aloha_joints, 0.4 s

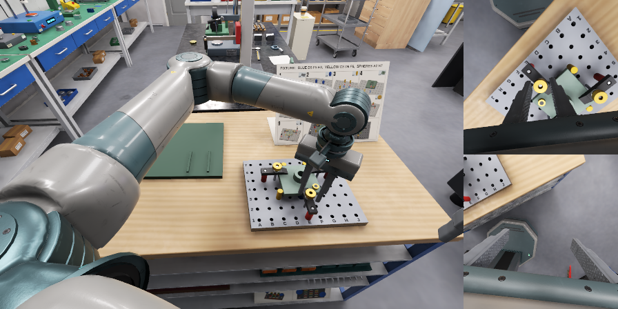R joints 103 55 -84 129 -74 98 -105, 453 -262 223, 0 0 -100, 0 -100 0, 128. L joints 88 21 -89 111 -92 91 87, 522 29 95, 0 0 -100, 4 100 0, 36. Torso joints 720. Base. Head 31 45. Camera 126 40 577, 60 36 -71, 51 -86 0
[1.541, 0.375, -1.561, 1.932, -1.598, 1.580, 1.518, 0.29, 1.793, 0.966, -1.467, 2.250, -1.291, 1.711, -1.831, 1.00, 0.720, 0.000, 0.000, 0.000, 0.540, 0.784]

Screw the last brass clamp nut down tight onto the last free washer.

[1.530, 0.376, -1.551, 1.932, -1.605, 1.587, 2.547, 0.28, 1.789, 0.967, -1.468, 2.252, -1.296, 1.708, -1.831, 1.00, 0.722, 0.000, 0.000, 0.000, 0.539, 0.784]
